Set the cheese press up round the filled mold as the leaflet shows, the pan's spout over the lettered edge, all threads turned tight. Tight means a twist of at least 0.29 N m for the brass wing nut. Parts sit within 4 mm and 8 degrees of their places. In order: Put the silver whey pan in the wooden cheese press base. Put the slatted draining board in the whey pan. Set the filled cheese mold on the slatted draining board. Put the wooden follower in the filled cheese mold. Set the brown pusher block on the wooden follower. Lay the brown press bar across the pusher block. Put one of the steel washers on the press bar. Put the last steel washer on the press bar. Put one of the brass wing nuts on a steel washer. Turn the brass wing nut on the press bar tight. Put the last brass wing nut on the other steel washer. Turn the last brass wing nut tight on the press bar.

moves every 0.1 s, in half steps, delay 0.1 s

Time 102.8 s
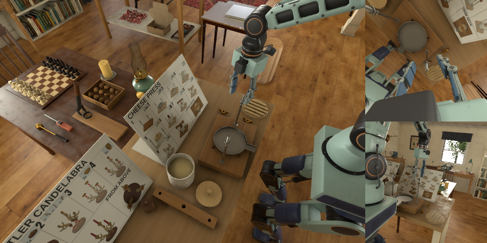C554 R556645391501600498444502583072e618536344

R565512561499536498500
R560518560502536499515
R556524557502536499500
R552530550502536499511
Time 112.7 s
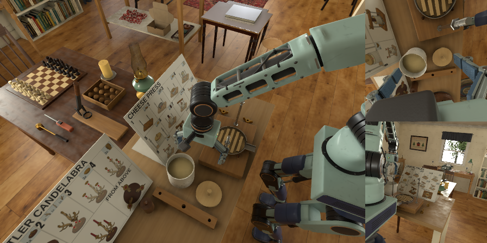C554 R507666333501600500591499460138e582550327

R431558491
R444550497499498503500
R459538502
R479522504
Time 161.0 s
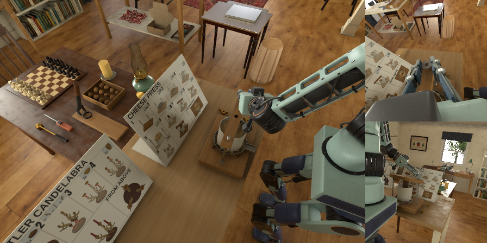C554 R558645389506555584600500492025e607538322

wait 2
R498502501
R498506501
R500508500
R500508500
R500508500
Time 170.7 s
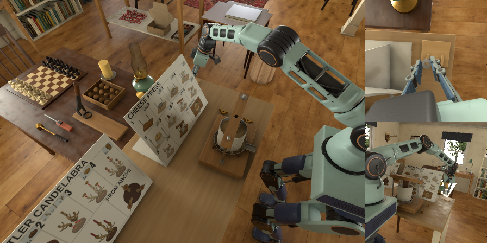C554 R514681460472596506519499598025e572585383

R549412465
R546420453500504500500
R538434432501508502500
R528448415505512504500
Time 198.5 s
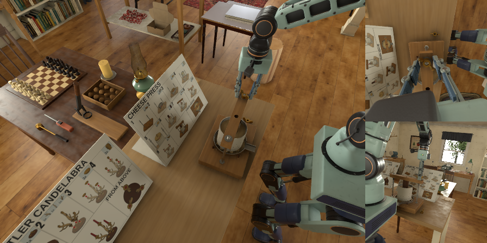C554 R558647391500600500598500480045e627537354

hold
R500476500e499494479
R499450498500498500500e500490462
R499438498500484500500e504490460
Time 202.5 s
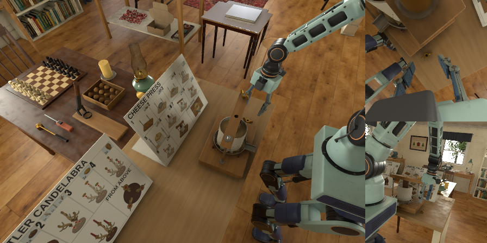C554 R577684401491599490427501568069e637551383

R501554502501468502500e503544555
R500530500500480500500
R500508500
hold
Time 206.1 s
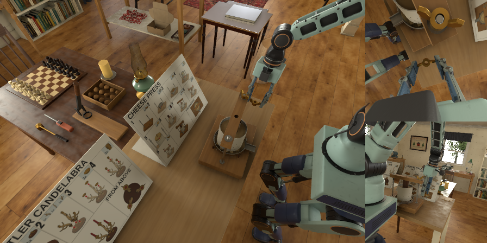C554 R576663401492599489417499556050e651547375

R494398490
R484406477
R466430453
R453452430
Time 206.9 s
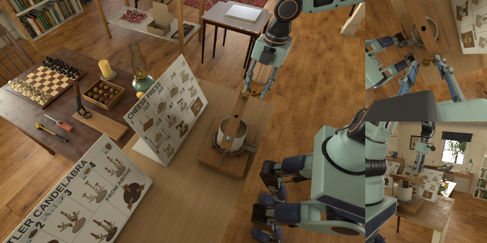C554 R560635380493599489418500557050e643538358

R440480417
R442480416
R447480413
R450482411498498501500
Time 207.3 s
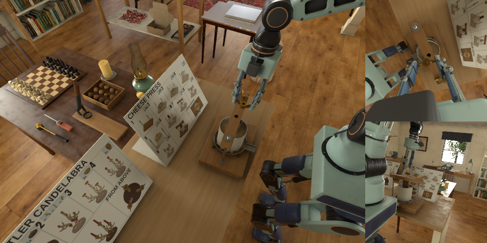C554 R547631362493599489418500557050e633536350

R456492417
R465506428
R475522452
R487532480
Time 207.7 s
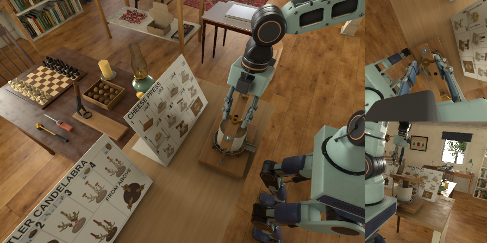C554 R538630345493599489417500556050e626535343

R494522494
R497506499
hold
hold
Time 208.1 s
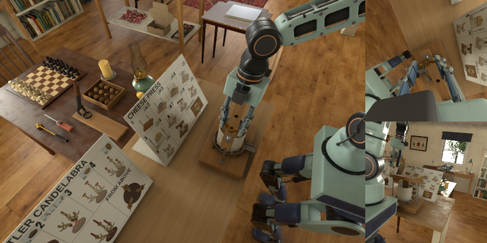C554 R537634343492599489417500556050e625535346

R501514502
R501528502
R500534500
R498530501
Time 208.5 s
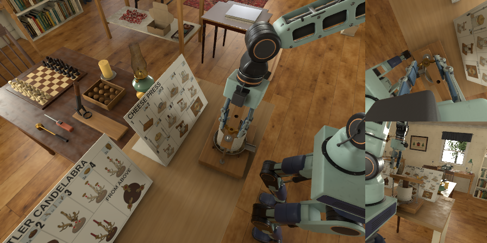C554 R537639344493599489417500556050e624536350

R500522500
R500518500
R500516500
R500516500
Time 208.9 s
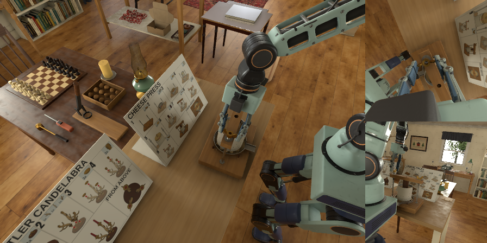C554 R537643344492599489417500556050e622537353

hold
hold
hold
hold
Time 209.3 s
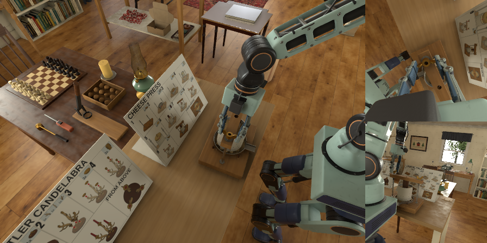C554 R537644344493599489417500556050e622538354

R501502502498518501500
R501502502500534500500e505490466
R501500502500538500500
R501500502500538500500
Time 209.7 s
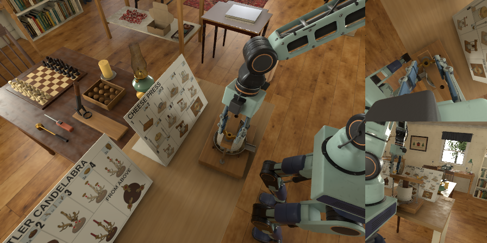C554 R537644343490599490427500568050e623536348

R501500502500538500500
R500500500500536500512
R500500500500522500500
hold
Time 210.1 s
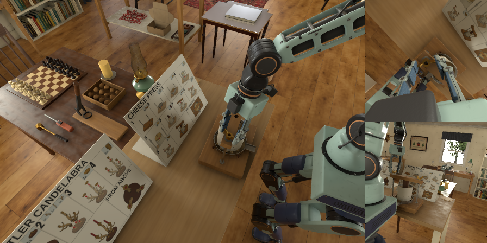C554 R537644343488599493448500585054e624535343

hold
R500500500501500497500
R499500498508500486500
R498500497513500476500
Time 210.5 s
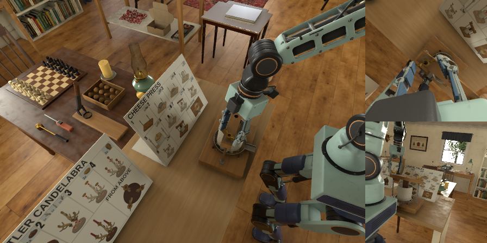C554 R537644344490599494449500586062e621536347

R497502499510500482500
R498502501
hold
hold
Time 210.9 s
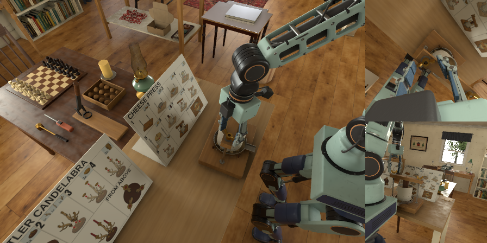C554 R537645343500600500449500586062e616538352

hold
hold
R485500488500500500494
R471502480
R474502492
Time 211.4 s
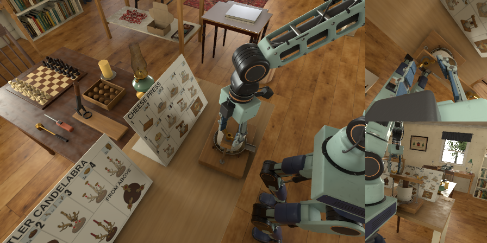C554 R534644342500600500449500586059e613539354

R485500509
R481500511
R470500512e475512513
R468502524e477512516
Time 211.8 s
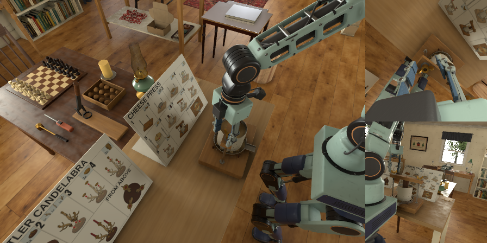C554 R530645343500600500449500586056e608542358

R476500538e485516533
R491500550e501514539
R507500554e517506527
R528500546
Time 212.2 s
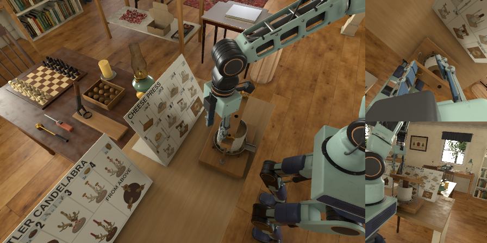C554 R526645352500600500449501586056e608544365

R545500531
R556502515
R557502493
R547502474502500499500
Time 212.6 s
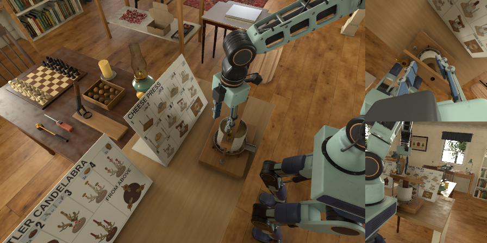C554 R535645357500600500449500586056e618540360

R532500460e522482451
R513500457e505490466
R494500459
R462500457
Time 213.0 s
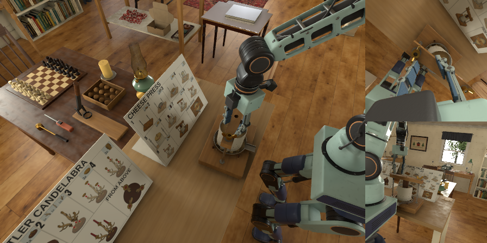C554 R540645348500600501449499586055e620538353

R439500458
R438500475
R452500499
R468500524
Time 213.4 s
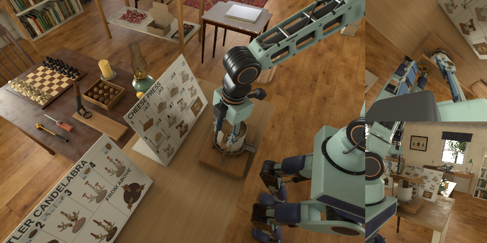C554 R530645343501600501449500586057e608543361

R473500540
R488500554e502504515
R506500560e518496510
R527500552e533490501
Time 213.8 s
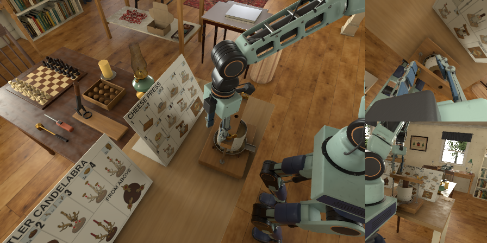C554 R526645351501600500449501586057e608544365

R544502537e544482487
R556500515e548476471
R559500492
R547502474
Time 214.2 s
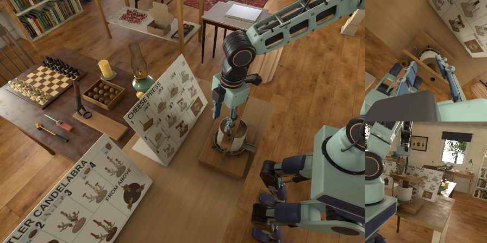C554 R535645357500600500449500586056e618540359

R530500461
R513500457
R494500459
R463500459
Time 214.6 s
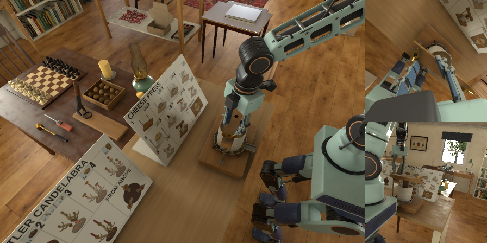C554 R540645348500600501449499586055e619538354

R437500459
R437500473
R454502498e460518520
R468500524e475514517
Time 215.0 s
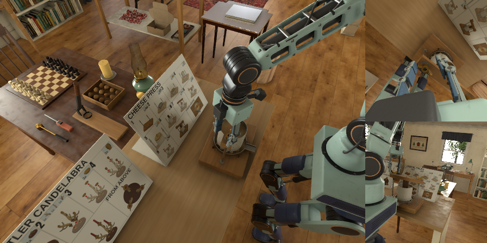C554 R529646343501600500449500586057e608543361

R474500542e487514522
R489500556e504508521
R509500560e518500515
R527500552e533490501
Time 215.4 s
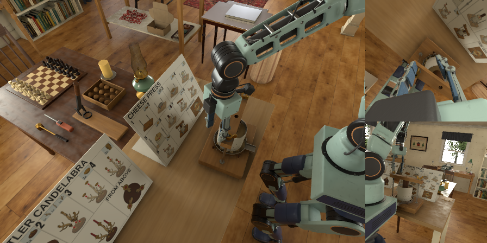C554 R526646351500600500449500586057e608545365

R544500537
R556500515
R559500492
R547502474
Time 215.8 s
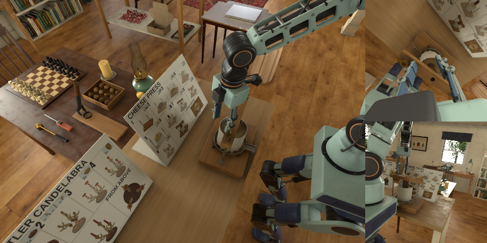C554 R537646357500600500449500586056e618540360

R533502461
R514500458
R494500459e488498491
R460500457e459512518
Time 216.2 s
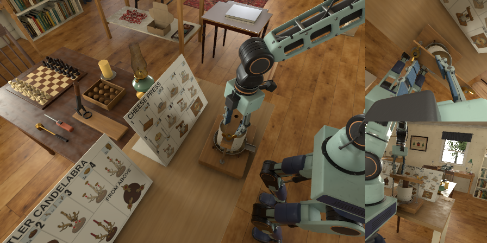C554 R541646349500600501449499586055e619538354

R436500457e438526536
R438500475e442526535
R452500499e460520527
R468500524e477516524
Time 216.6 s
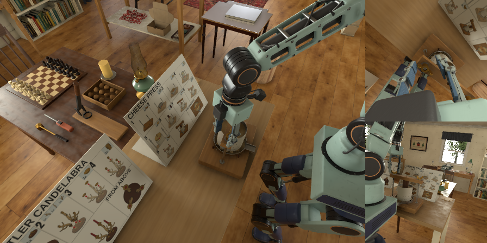C554 R529646343501600501449500586057e608543361

R474500542e487514522
R488502554
R507500561
R530500552
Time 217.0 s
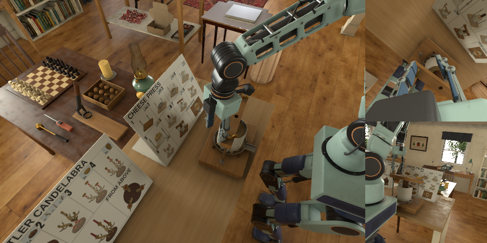C554 R526646351501600500449501586057e607545365

R544500537
R555502513
R557500493e546472456
R548500475
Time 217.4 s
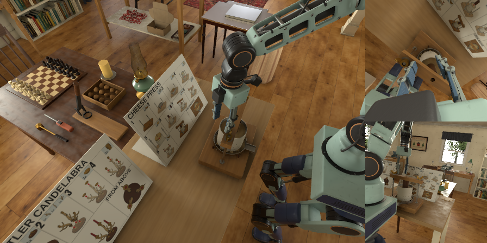C554 R535646357500600500449500586056e617540360

R532500460
R513502457
R497500460499500498490
R482500462
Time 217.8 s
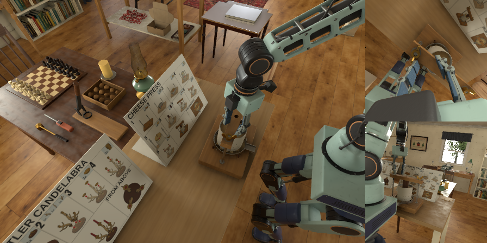C554 R541646348500600500449500586054e619538354

R471500464
R479500478
R488500488
hold
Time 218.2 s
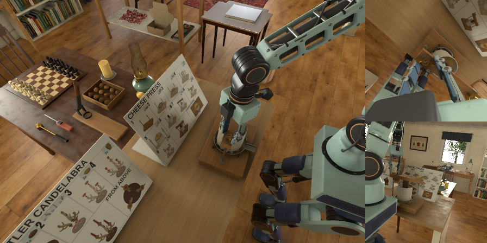C554 R537646343501600500449500586046e615539356

R499500503498500501465
R500500500
R500500500
hold
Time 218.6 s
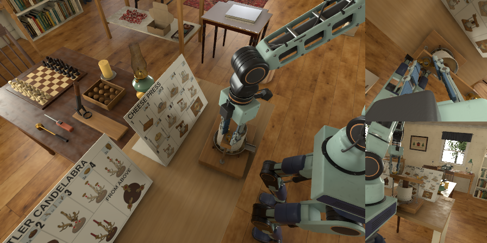C554 R537646343500600500449500586028e615540357

hold
hold
hold
hold
R500500500500540500500
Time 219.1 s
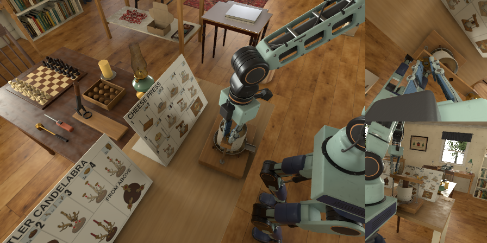C554 R537646343500600500449501586021e615540357

R500502500500582500500e500490462
R500502500500594500500
R500502500500594500500
R500502500500594500500e499498491
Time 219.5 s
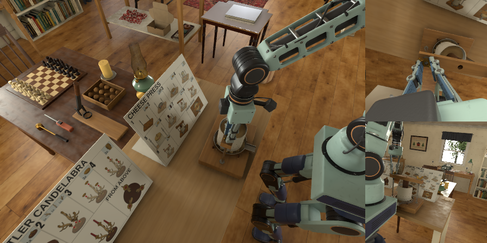C554 R537646343500600500522500597021e615538350

R500502500500598500500e499500503
R500502500497596499500
R500502500497594499500e498500501
R500502500500596500500e500502504
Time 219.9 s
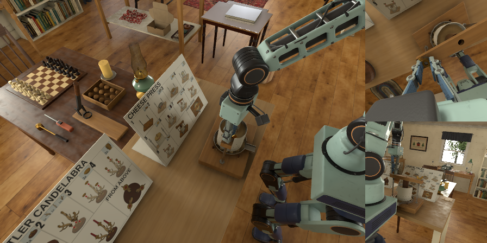C554 R537646343500600500576500565021e615538350

R500502500500596500500
R500502500498584501500e500500500
R500502500498572501500
R500502500498558501500
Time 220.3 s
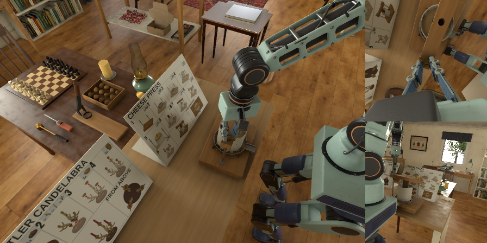C554 R537646343500600500600500506021e615538350

R500502500500544500500e499502503
R500502500500524500500
hold
hold
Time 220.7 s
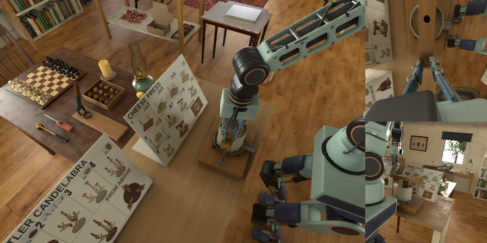C554 R537646343500600500599500486021e615538350

R500502500500518500500
R500502500500534500500
R500502500499534498500e499502510
R500502500497528499500
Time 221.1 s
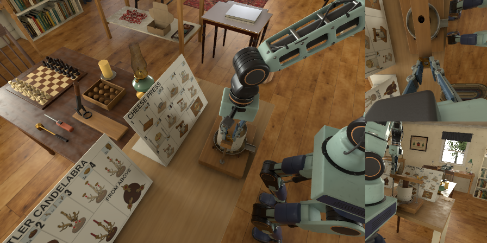C554 R537646343500600501595500469021e615538350

R501502502498518501500
hold
hold
R500502500500502500500
R500502500500500500523
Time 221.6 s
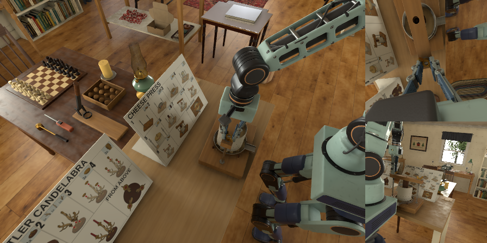C554 R537646343500600500593500464021e615538350

hold
R500500500500500500500
hold
hold
